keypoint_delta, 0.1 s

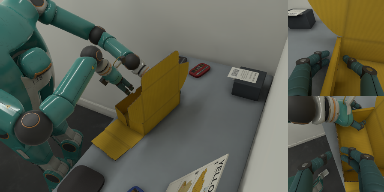R -132 652 781, 35 88 31, 68 0 -74, 20, tips 0 -18 144, 12 19 146, -12 19 146. L 69 730 802, 74 51 -45, -54 4 -84, 33, tips 0 26 146, 12 -24 147, -12 -25 147. Base. Camera 759, -6 67 74, 100 8 0

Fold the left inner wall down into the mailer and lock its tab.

R518518494487502506498502504t500500501i500500501m500500501 L500502501503498502498499495t500500500i500500500m500500500 B500500500
